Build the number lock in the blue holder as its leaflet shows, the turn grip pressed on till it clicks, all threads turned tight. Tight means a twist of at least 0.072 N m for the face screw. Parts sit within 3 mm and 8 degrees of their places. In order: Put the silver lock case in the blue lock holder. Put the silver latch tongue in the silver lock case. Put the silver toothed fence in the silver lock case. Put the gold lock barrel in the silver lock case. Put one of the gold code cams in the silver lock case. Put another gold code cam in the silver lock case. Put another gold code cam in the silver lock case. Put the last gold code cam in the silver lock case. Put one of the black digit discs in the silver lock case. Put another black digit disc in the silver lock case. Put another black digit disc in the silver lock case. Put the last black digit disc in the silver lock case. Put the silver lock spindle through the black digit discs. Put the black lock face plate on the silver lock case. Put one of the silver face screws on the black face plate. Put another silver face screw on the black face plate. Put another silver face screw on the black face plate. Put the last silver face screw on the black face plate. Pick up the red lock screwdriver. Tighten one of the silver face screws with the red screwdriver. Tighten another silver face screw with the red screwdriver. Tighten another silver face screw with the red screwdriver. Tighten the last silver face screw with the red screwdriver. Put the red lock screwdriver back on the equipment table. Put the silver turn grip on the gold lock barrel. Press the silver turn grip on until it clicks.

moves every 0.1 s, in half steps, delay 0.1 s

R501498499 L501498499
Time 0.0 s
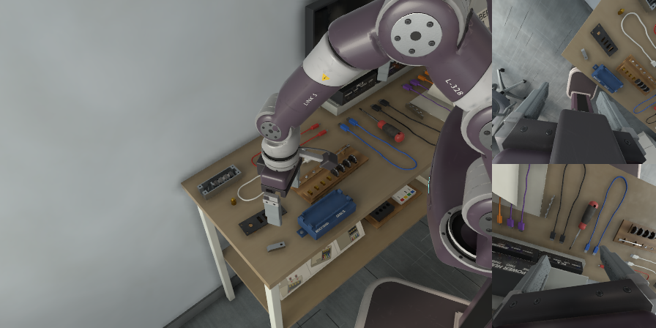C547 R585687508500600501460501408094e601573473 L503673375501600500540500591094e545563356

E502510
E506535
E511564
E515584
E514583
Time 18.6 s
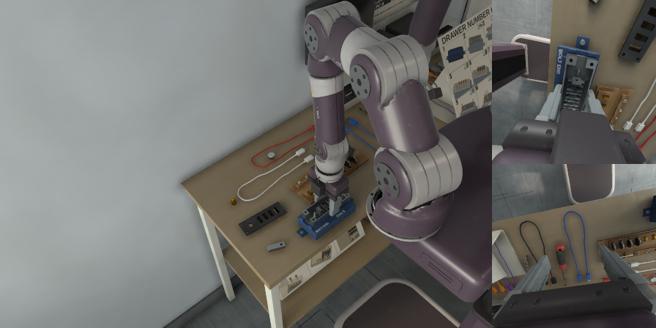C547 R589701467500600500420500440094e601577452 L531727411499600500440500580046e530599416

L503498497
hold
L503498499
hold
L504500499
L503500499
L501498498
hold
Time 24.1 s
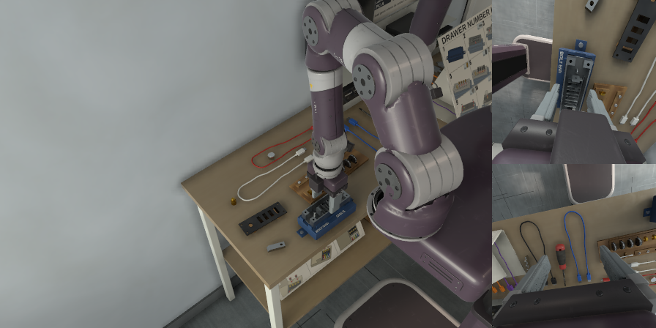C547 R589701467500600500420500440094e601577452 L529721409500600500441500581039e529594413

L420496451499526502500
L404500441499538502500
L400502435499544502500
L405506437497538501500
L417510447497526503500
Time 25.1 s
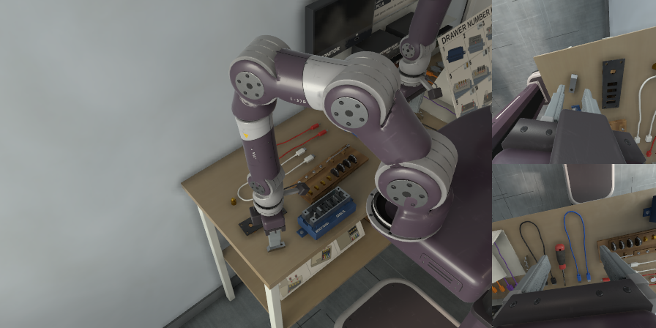C547 R589701467500600500420500440094e601577452 L495724387501600500477500597036e498597386

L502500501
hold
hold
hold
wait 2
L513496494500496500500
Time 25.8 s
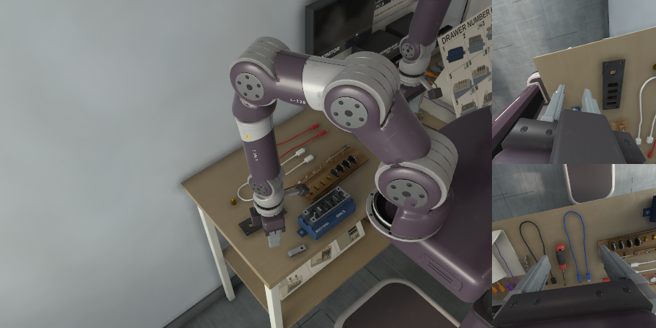C547 R589701467500600500420500440094e601577452 L495725388500600500477500597036e498597386

L527492488500492500500
L547490481500486500500
L561492477500480500500
L552504480500480500500
L532516486500486500500
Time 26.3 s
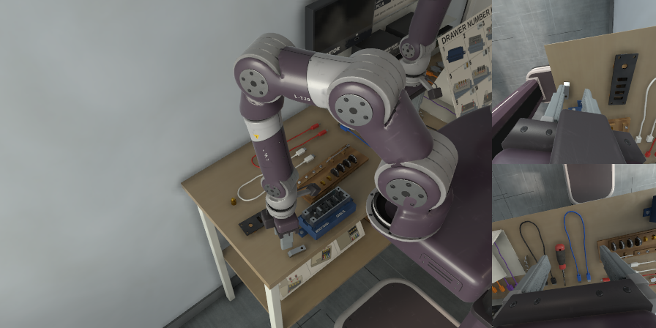C547 R589701467500600500420500440094e601577452 L503723384500600500468500595036e500596387

L515516493501492498500
L505508498
L503502499
hold
hold
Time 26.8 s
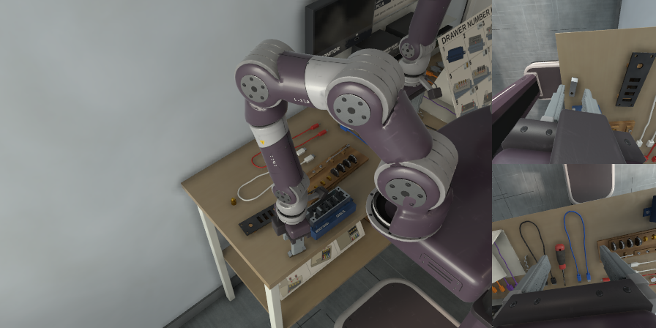C547 R589701467500600500420500440094e601577452 L508726383500600500461500592036e500599387

hold
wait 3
L497504497500500500492
L491512495
L484526492
L480536491
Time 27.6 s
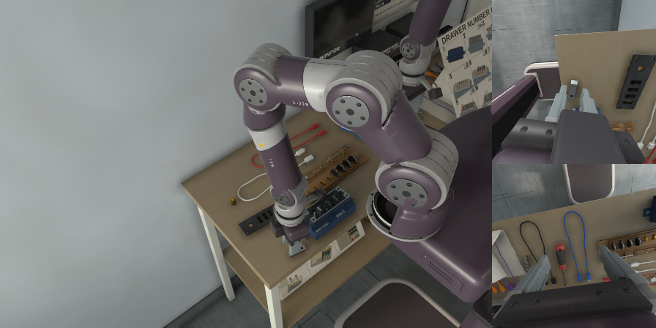C547 R589701467500600500420500440094e601577452 L506728382501600500461500592028e499601387

L486536493
L495528496
L501516498
L502506501
hold
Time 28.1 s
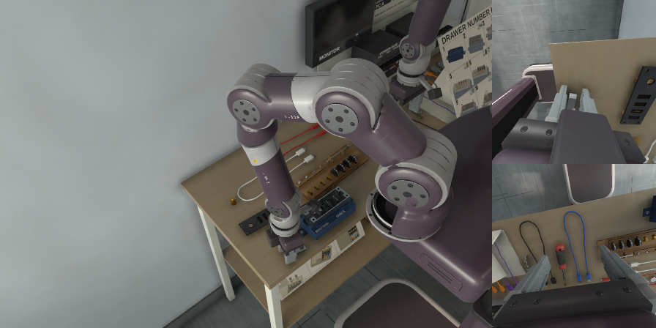C547 R589701467500600500420500440094e601577452 L503736381501600500461500592028e495609385

L503500499
hold
L503498499499500502472
hold
hold
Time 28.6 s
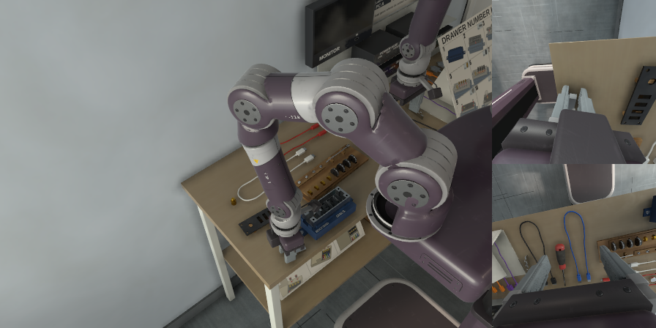C547 R589701467500600500420500440094e601577452 L504736381500600500461500592013e495609386

hold
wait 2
L501486498
L501472498
L502446501
L504426499
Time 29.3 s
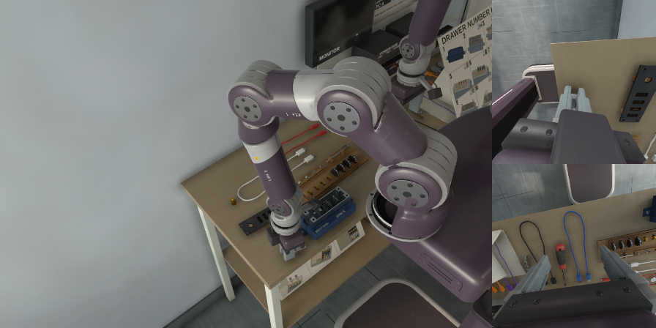C547 R589701467500600500420500440094e601577452 L503734381500600500461500592013e496607385

L506424502501496498500
L507434509501492498500
L520452528500486500500
L533468550500482500500
L544488566501478498500
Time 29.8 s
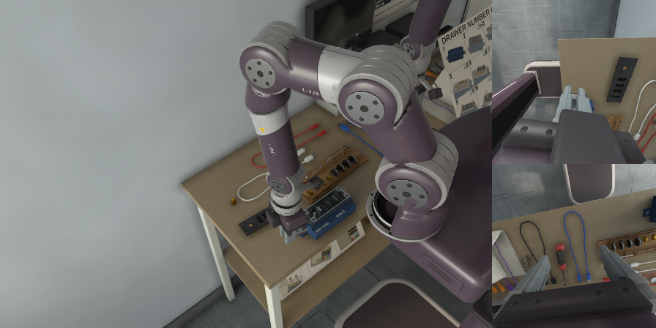C547 R589701467500600500420500440094e601577452 L505717384499600500455500590013e504589385

L548504570501476498500
L535518551503480499500
L520524526503488499500
L507518509
L502508501
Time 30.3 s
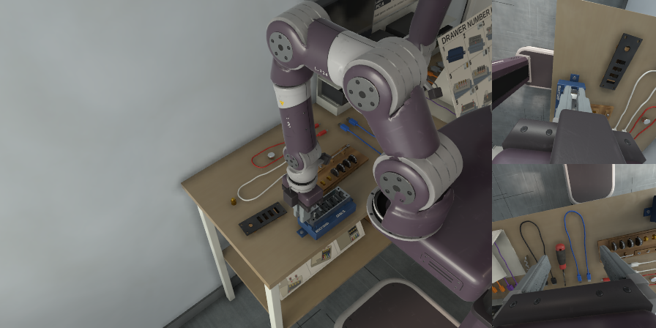C547 R589701468500600500420500440094e601577452 L514718398500600500441500580013e513591399

L501502498
L503500499500498500500
hold
hold
hold
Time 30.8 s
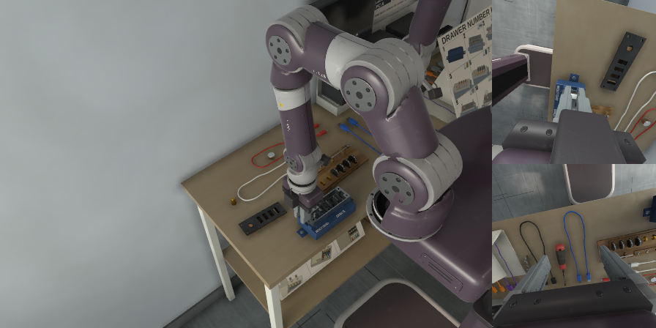C547 R589701467500600500420500440094e601577452 L514720398500600500440500580013e513592400

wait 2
L501500498
L503504499
L502506501
L502508501
L503508499500502500500
L503508499
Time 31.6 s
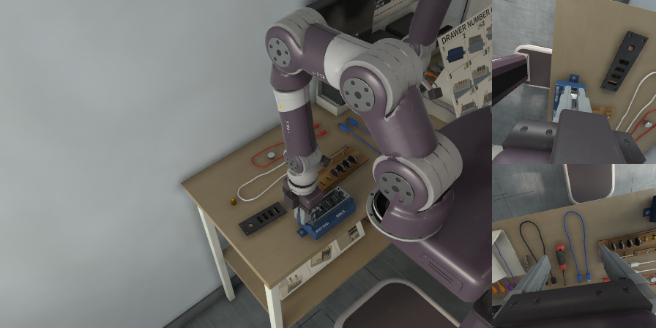C547 R589701467500600500420500440094e601577452 L515721398500600500440500580013e513594401

L503506499
L503506499
L501508498
L500508500
L500508500
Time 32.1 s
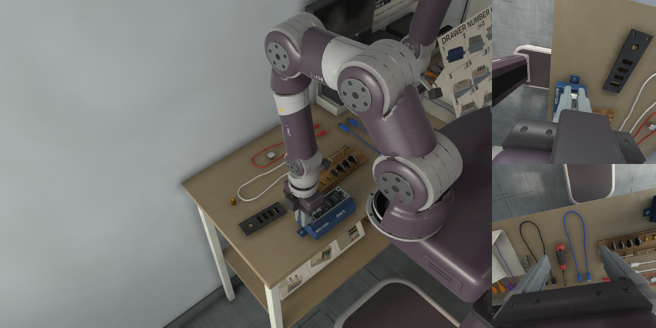C547 R589701467500600500420500440094e601577452 L515724398500600500440500580013e512596402

L503508499
L503508499
L501508498
L501506498
L501504498
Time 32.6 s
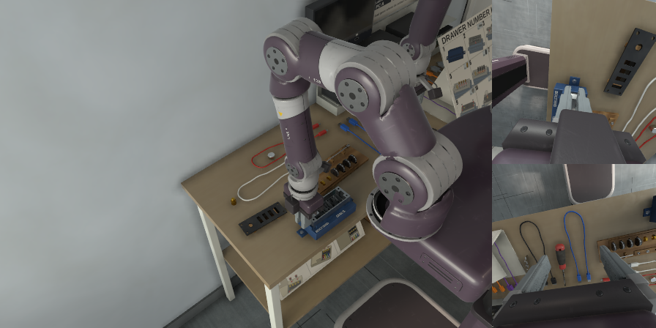C547 R589701467500600500420500440094e601577452 L515726398500600500440500580013e512599402

L503502499
hold
L501500498
hold
hold
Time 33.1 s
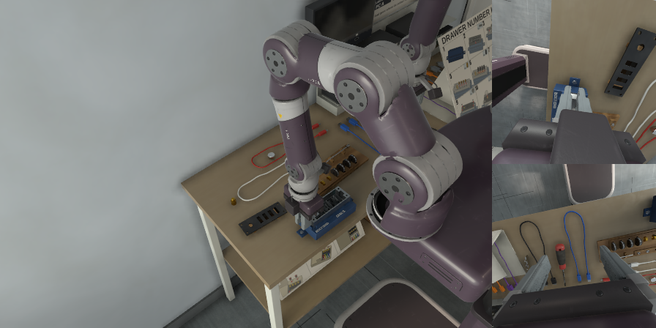C547 R589701467500600500420500440094e601577452 L515727398500600500440500580013e511600403

R507502511501502498460 L502498501502500501510
R514506526504504495460 L502496501502500501509
R527512550505506491460 L503486499500500500500
R538518573508508488476 L501472496
R550524598510510482500 L499450497
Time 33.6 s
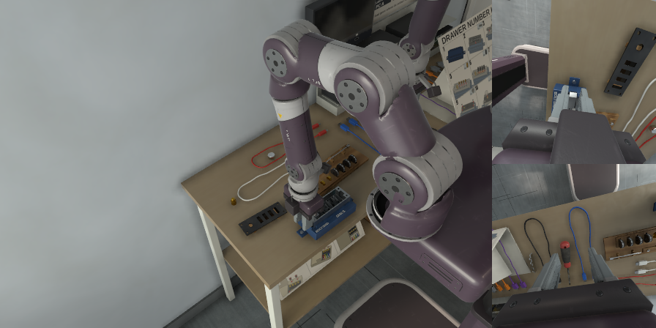C547 R592703473503600502419504442053e602579455 L515726398500600500440500580022e512599402

R558526614514514479500 L494434494e508436477
R560526619517516474500 L477434481
R559530610518516472500 L455444465
R549542589513510481500 L427460447
R539552563507504492500 L407476433
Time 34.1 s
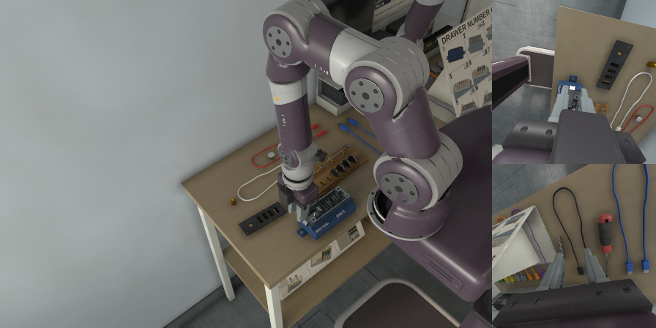C547 R606710502523597511415525454038e606593467 L510712395500600501440499580022e511584393

R528550535 L399488426497500501500
R517540517 L400494429
R509522505 L415494440e467504437
R504510501 L433494455e483506452
L457494472e491504471
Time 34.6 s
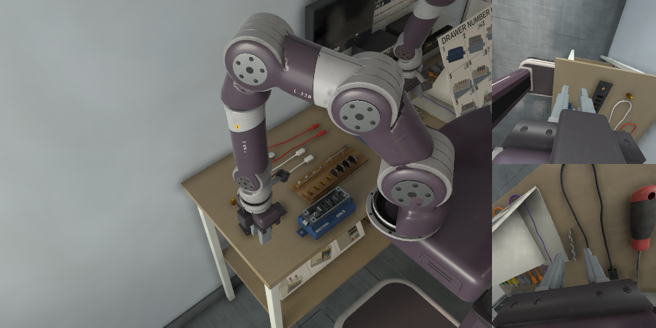C547 R612722512526596513415529456038e608606474 L487709378500600500440500580022e497582374

L481496483e494504487
L494498494e497502497
Le500502500
hold
L501498498
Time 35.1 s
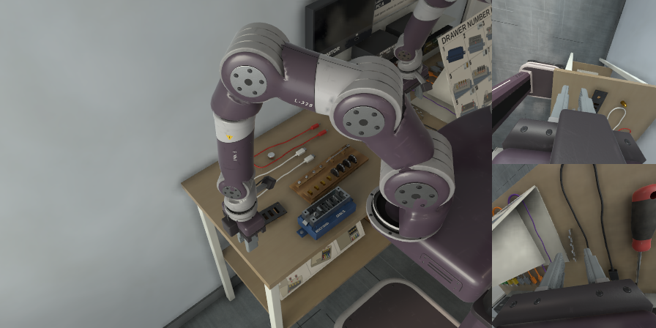C547 R612722512526596513415530456038e608606473 L481708374500600500440500580022e496583370

hold
hold
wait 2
R504506499500500500490
R506514500
R512528502
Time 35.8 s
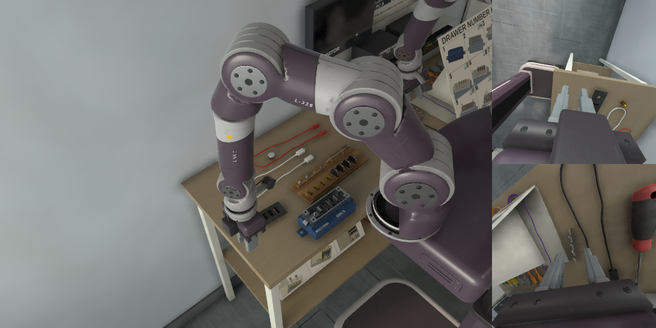C547 R612723512526596513415530456035e608607474 L481708374500600500440500580022e496583370

R516538503502502501500
R514538503
R510528501
R506516502
R502506501
